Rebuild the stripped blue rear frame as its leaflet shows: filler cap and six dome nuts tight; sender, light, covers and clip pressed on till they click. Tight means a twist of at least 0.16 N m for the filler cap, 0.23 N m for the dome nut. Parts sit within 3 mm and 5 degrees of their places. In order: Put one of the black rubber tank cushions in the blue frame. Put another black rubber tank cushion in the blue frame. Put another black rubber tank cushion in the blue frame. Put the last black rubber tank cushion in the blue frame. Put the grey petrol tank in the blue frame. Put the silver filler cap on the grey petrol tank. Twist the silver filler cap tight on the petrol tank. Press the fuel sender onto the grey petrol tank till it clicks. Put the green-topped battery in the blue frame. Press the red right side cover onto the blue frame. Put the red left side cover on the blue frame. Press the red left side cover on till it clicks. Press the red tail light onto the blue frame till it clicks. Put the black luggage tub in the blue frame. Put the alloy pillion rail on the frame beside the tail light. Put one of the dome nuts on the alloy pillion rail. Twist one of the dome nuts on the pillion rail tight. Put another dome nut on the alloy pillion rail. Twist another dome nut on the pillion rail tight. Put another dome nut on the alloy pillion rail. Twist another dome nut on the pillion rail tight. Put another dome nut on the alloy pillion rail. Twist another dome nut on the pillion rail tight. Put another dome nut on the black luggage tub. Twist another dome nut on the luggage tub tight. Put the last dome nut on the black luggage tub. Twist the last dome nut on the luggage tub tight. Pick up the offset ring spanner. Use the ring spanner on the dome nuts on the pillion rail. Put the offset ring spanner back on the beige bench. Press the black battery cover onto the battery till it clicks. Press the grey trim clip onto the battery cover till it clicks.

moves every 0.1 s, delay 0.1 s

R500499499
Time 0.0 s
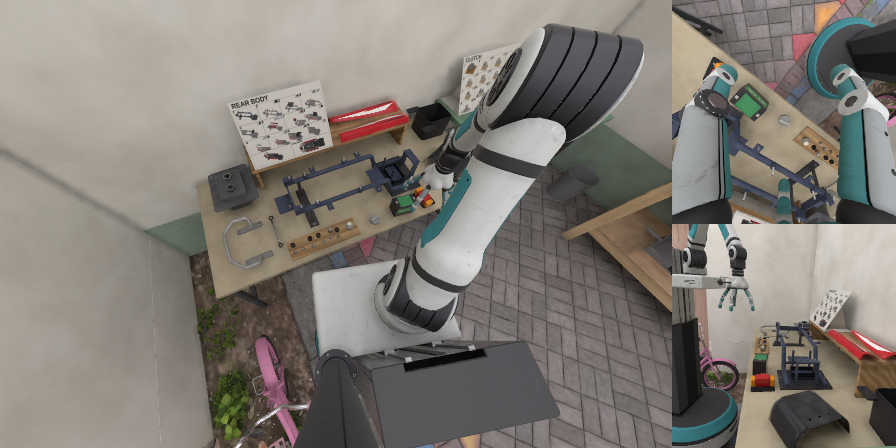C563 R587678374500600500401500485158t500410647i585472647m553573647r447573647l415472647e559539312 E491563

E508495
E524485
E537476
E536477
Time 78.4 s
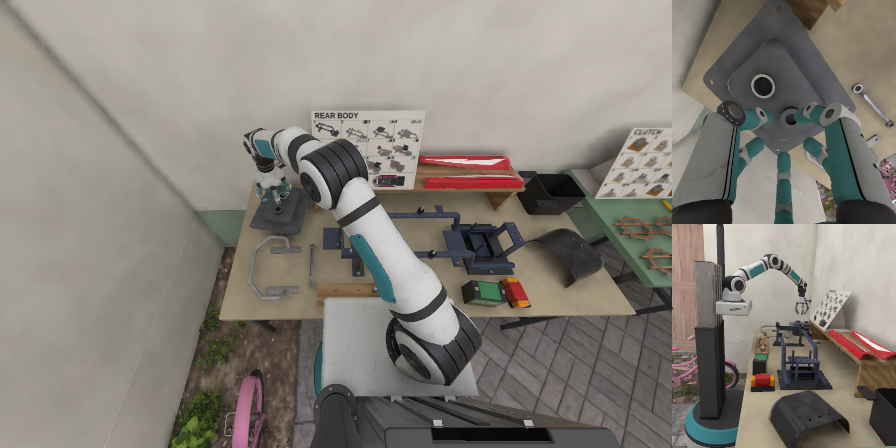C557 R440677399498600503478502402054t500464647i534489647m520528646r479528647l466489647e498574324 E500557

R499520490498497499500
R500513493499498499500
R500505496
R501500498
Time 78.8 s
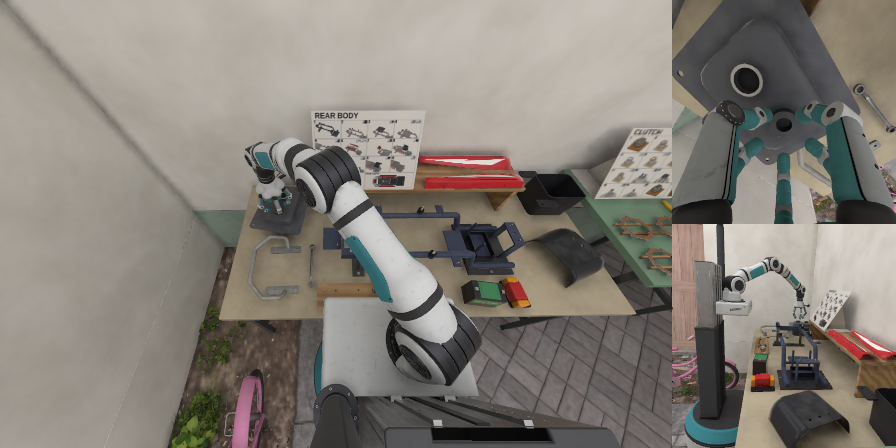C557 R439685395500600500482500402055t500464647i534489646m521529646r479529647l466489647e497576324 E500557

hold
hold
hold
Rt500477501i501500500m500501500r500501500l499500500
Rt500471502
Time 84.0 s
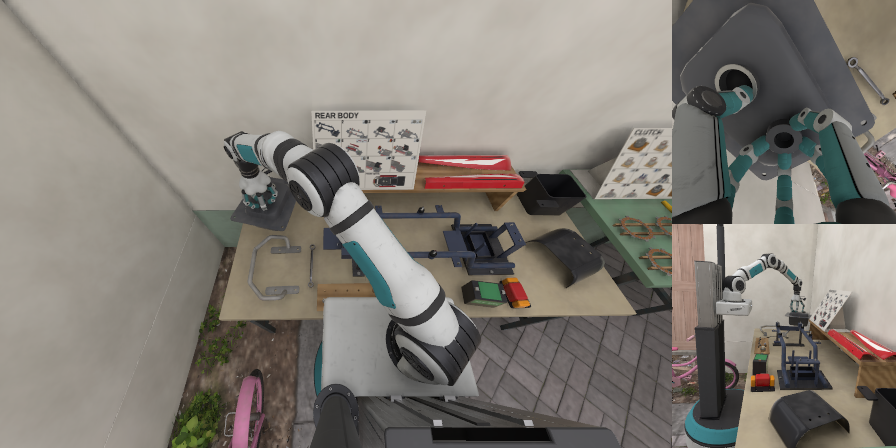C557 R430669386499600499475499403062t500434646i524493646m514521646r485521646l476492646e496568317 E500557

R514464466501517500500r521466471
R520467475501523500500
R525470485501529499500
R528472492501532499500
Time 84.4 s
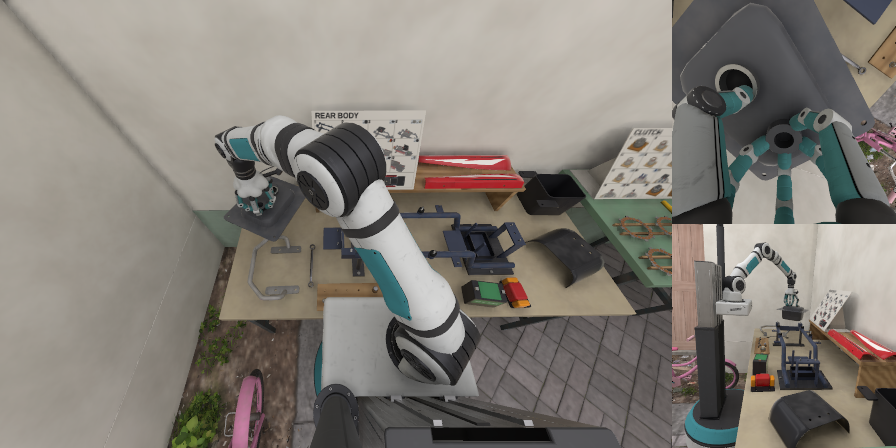C557 R435655372499600499452499412062t500434646i524493646m514521646r485521646l476492646e503553306 E500557

R530474495501534499500
R531474496501536499500
R531475496501536498500m479465471
R529477500501535498500
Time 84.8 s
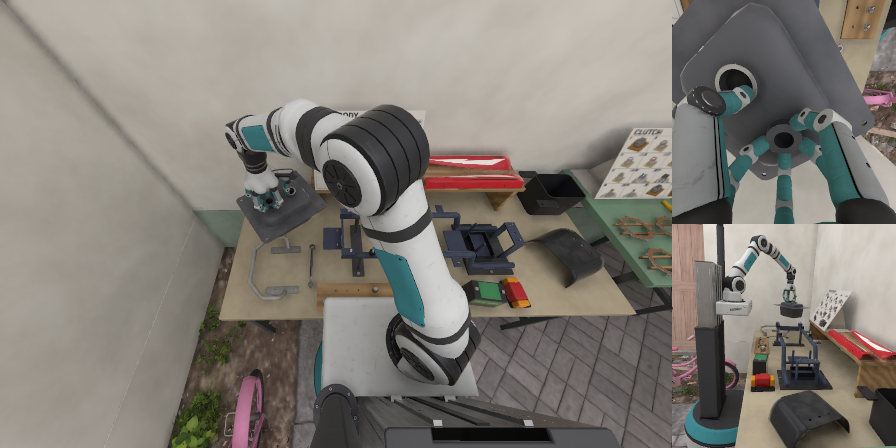C557 R447646369499600499416498446062t500434646i524493646m514521646r485521646l476492646e512544300 E500557

R527480505500535499500
R524484513500536499500
R522489520500536498500
R520492525500535498500r520465471
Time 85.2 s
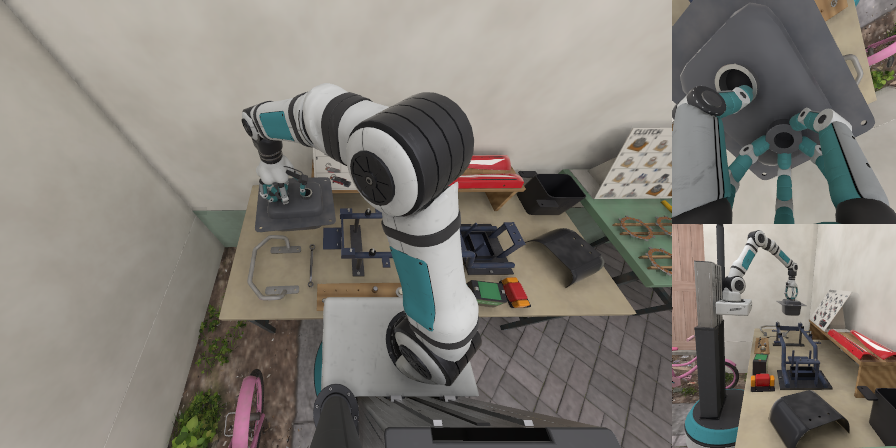C557 R458639372498600499400498496062t500434646i524492646m514521646r485521646l476492646e519540298 E500557

R520494527500535498500
R519494527500535498500
R519493526500534498500
R517493523500530499500
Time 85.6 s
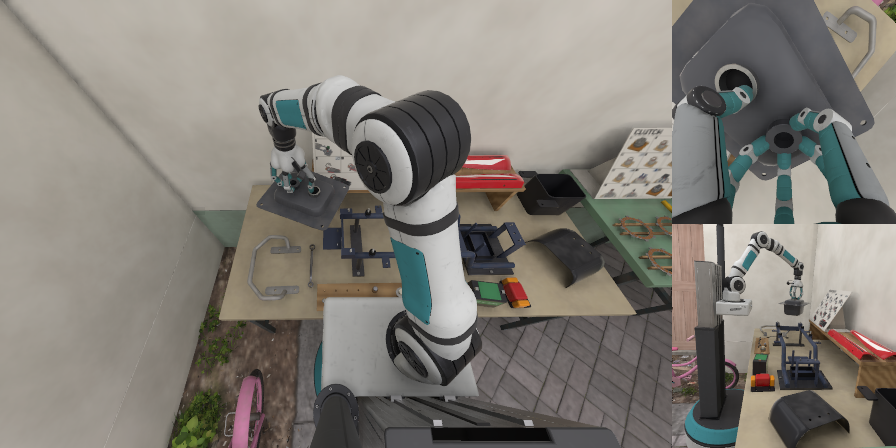C557 R466638383499600500412499547062t500434646i523492646m514521646r485521646l476492646e520542303 E500557

R514494519500525499500
R509495512500517499500
R505495504500508498500
hold
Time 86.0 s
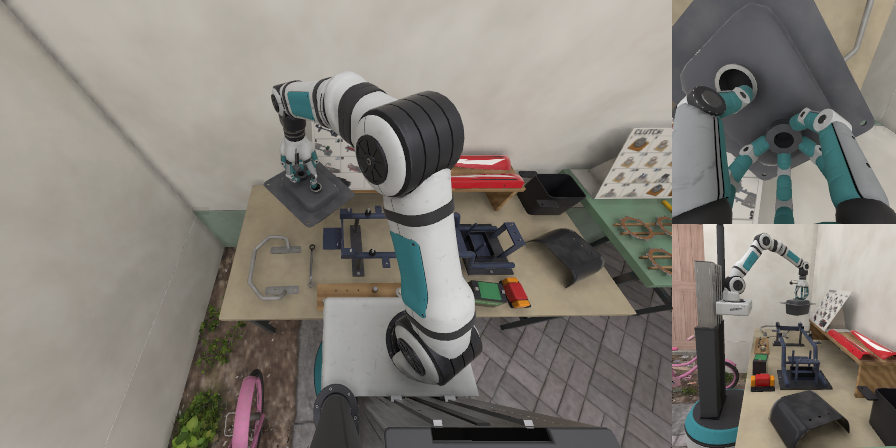C557 R472638392499600501436499577062t500434646i523492646m514521646r485521646l476492646e521544307 E500557

hold
R501495499498499499500
hold
Rt500539492m480465471r519465471
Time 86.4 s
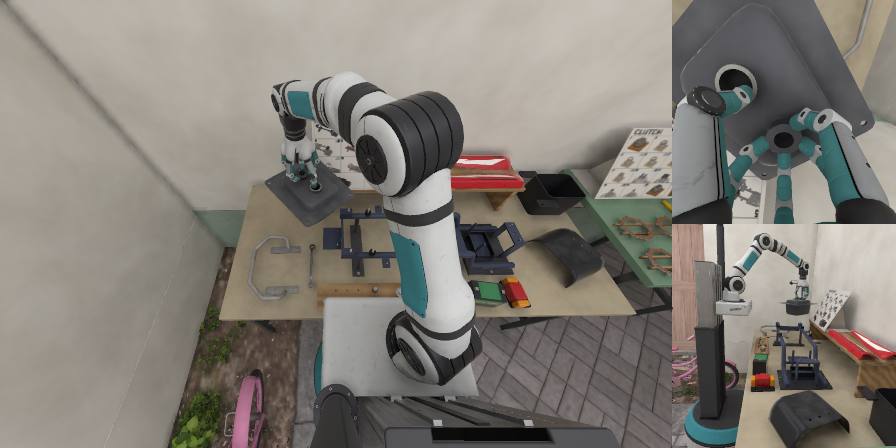C557 R472637392500600501436499577062t500434646i523492646m514521646r485521646l476492646e521544307 E500557

B499497500
B496490500
B492479501
R504494497 B489467501
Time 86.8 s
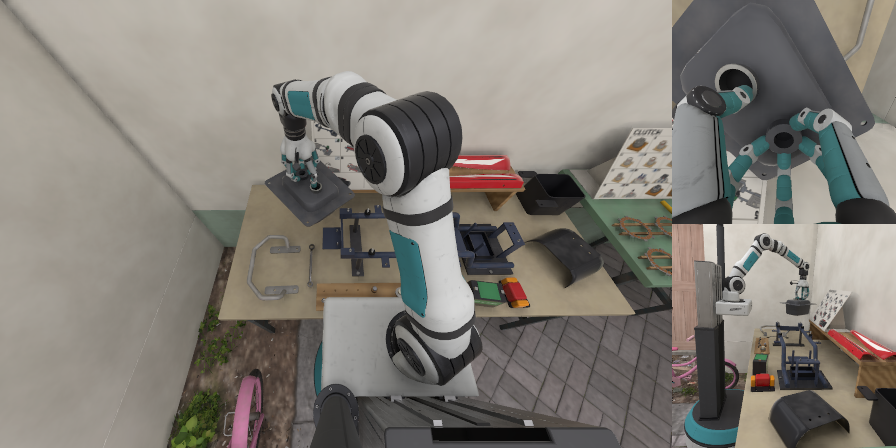C557 R472638392500600500436500577062t500434646i523492646m514521646r485521646l476492646e522544307 E500557

B485457501
B482449501
B480444501
B479440501
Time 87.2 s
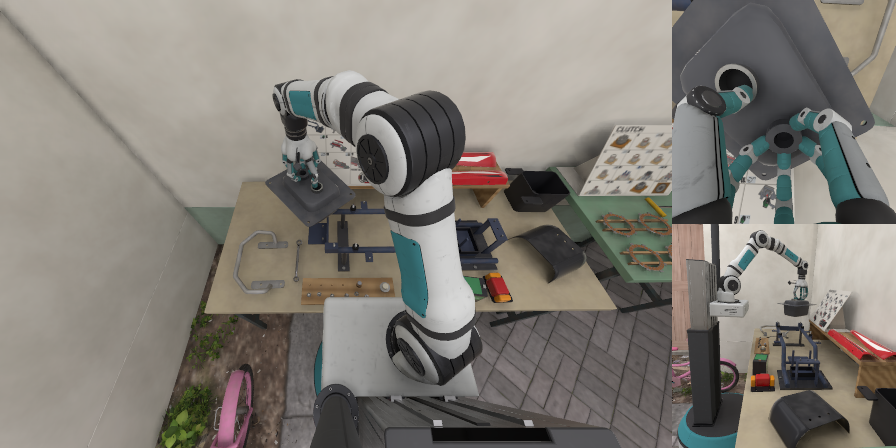C557 R472637392499600500436499577062t500434646i523492646m514521646r485521646l476492646e522544306 E500557

B478438501
B478439501
B479442501
B481447501
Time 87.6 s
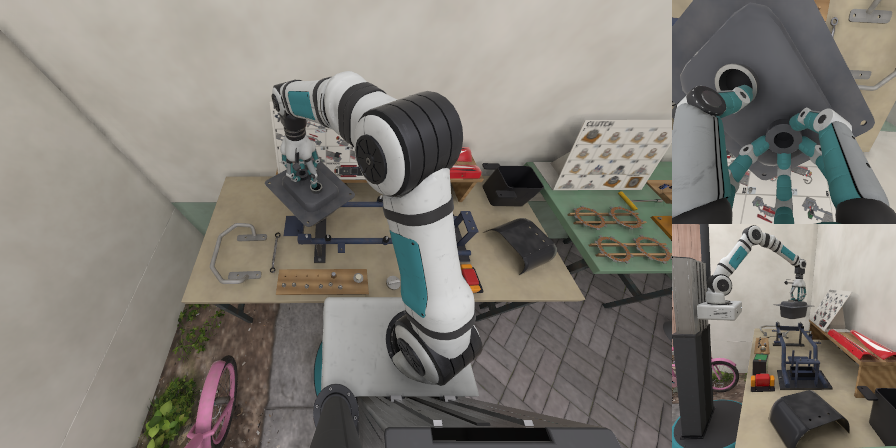C557 R472638392499600500436499577062t500434646i523492646m514521646r485521646l476492646e521544307 E500557

B484454501
Rm481464471r519465472l538513471 B487463501
B491473501
B495484500
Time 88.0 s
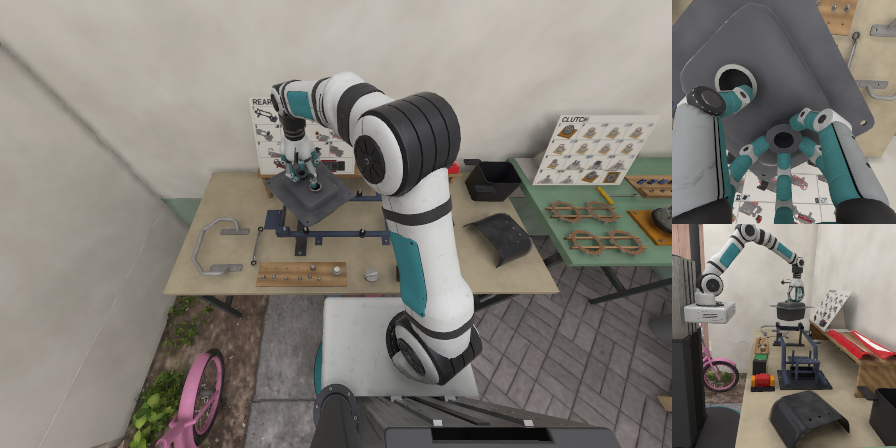C557 R471638392499600500436499577062t500434646i523492646m514521646r485521646l476492646e520545308 E500557

hold
hold
hold
hold
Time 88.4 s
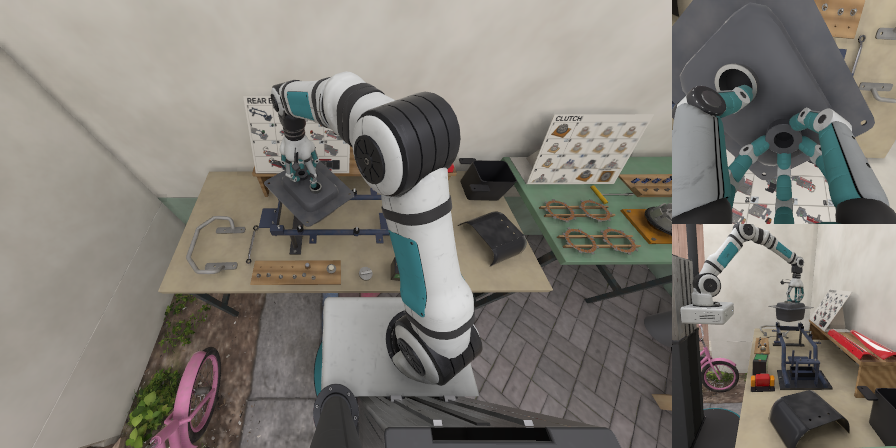C557 R471638392500600500436500577062t500434646i523492646m514521646r485521646l476492646e520545307 E500557

hold
hold
hold
hold
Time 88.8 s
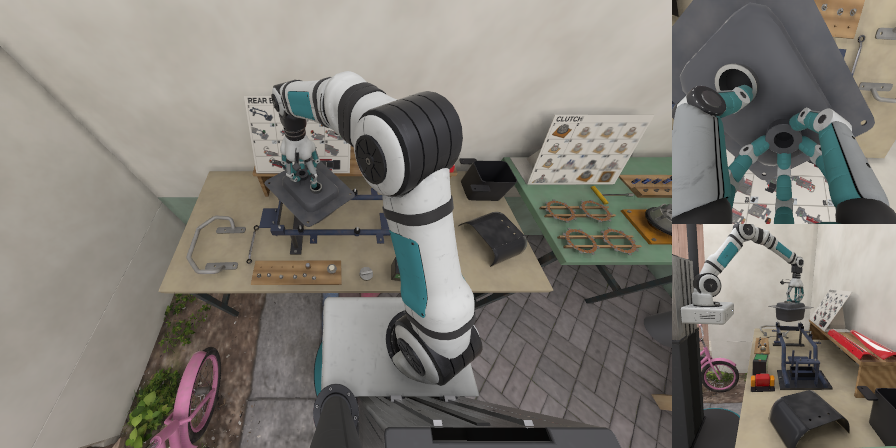C557 R472638392500600500436499577062t500434646i523492646m514521646r485521646l476492646e521544307 E500557

R506495498499509499500
R511495497499520499500
R516495497499529499500
R519495497499535499500
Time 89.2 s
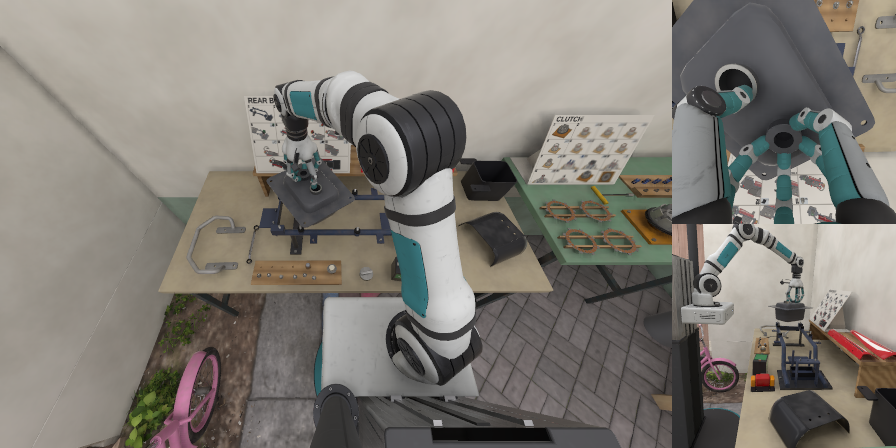C557 R474638392500600501447499585062t500434646i524492646m514521646r485521646l476492646e522544306 E500557

R521495497499538499500
R521495497498539499500
R521495497498540500500i463513471m481465472r518465472
R521496496499541500500
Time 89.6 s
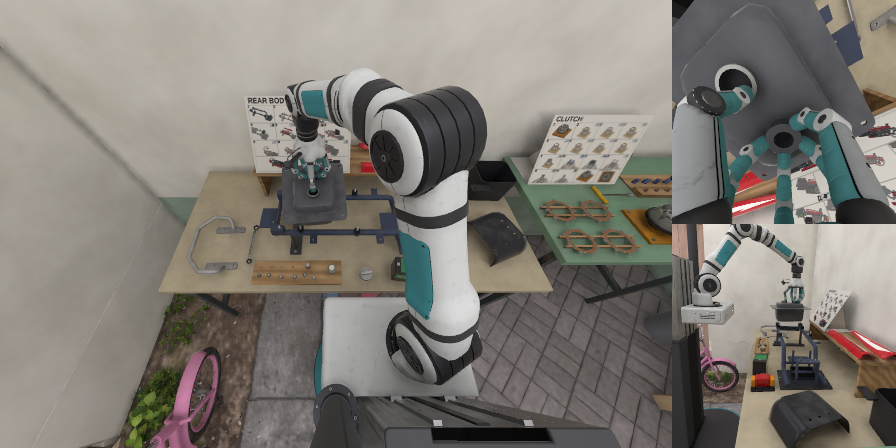C557 R481638391500600500499500600062t500434646i523492646m514521646r485521646l476492646e525541304 E500557

R521495496499540500500
R521495496498540500500
R521495497498540500500
R521496497499541500500
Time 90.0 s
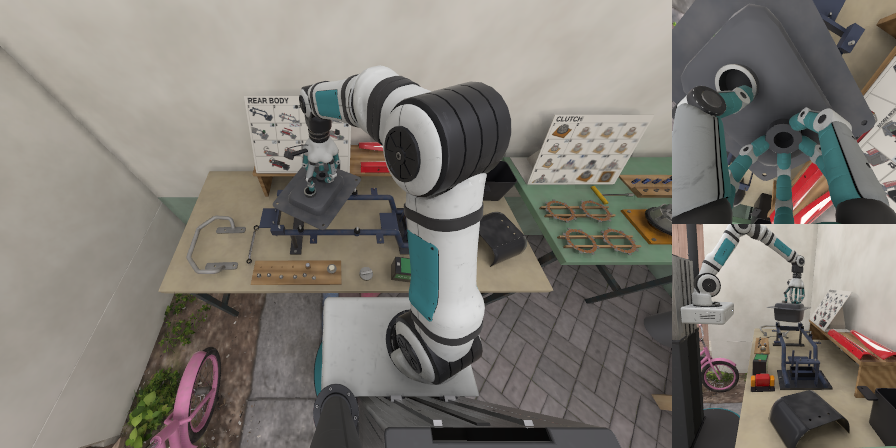C557 R491638390500600500562500579061t500434646i523492646m514521646r485521646l476492646e530539302 E500557

R521500497499541501500
R520506496499540501500
R519514497499536501500
R517522497499531501500
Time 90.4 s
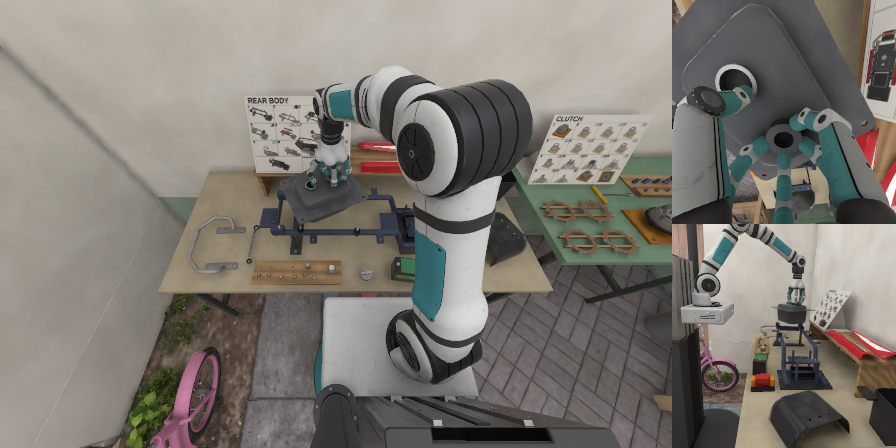C557 R498640389500600500593500537062t500434646i523492646m514521646r485521646l476492646e532538301 E500557

R512529498500522501500
R508532498500514501500
R504532498500507502500
R502529498
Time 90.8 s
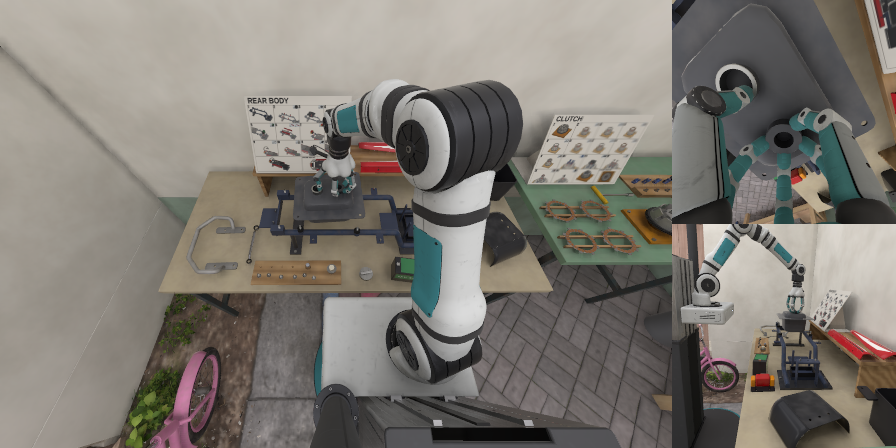C557 R503656389501600499600499501062t500434646i523492646m514521646r485521646l476492646e531541306 E500557

R501524498
R501517499m482465472r517464473
R501507499
R501499499
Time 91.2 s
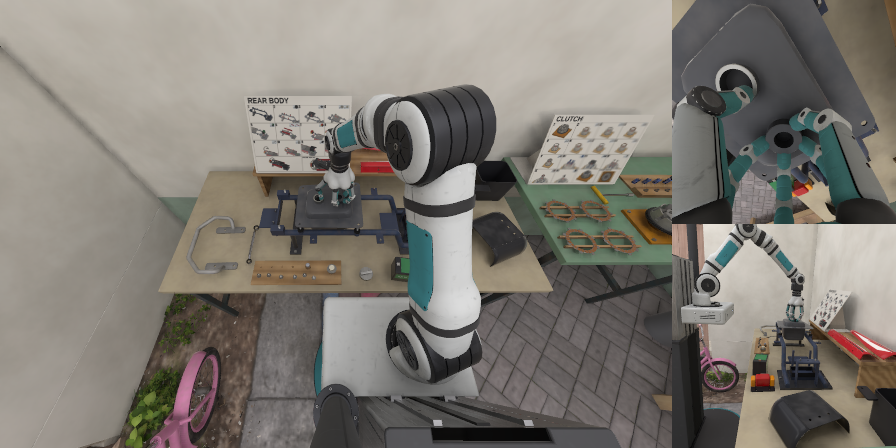C557 R504666388501600499600499500062t500434646i523492646m514521646r485521646l476492646e530544310 E500557

hold
hold
hold
R501497499501501503500
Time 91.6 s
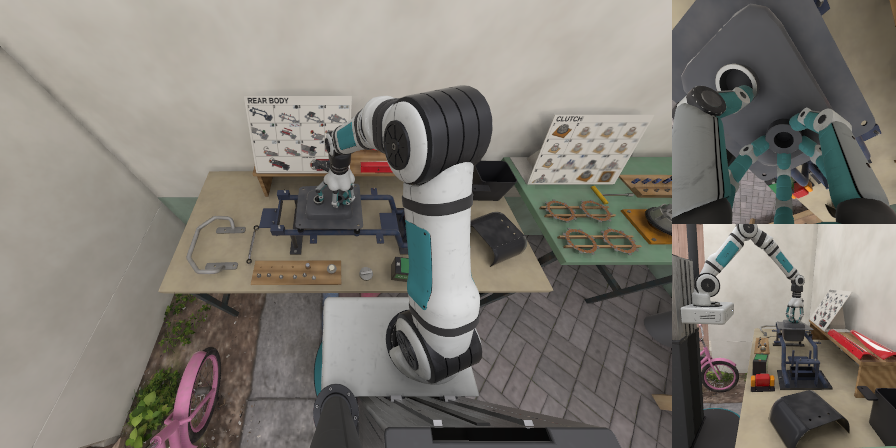C557 R504667389500600499600500501062t500434646i523492646m514521646r485521646l476492646e530544311 E500557

R501498499501501505500
R501497499501501504500
hold
R501495498
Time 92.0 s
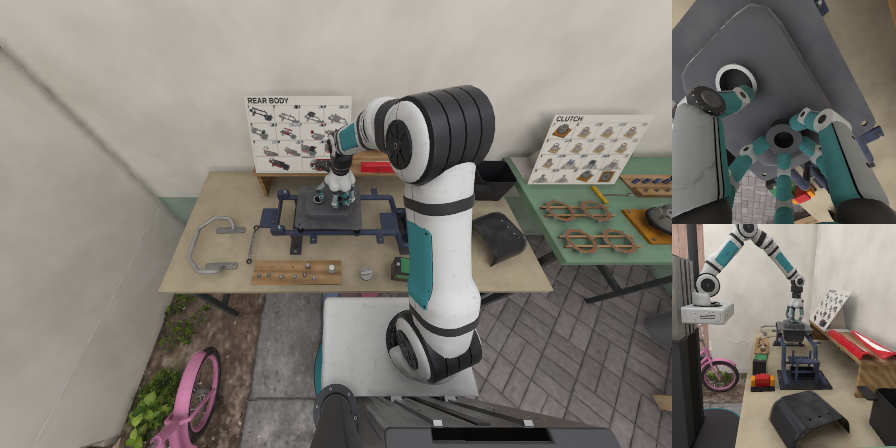C557 R503668389498600501600502499062t500434646i523492646m514521646r485521646l476492646e531544310 E500557

hold
hold
hold
R502496499500500503500
R502498499
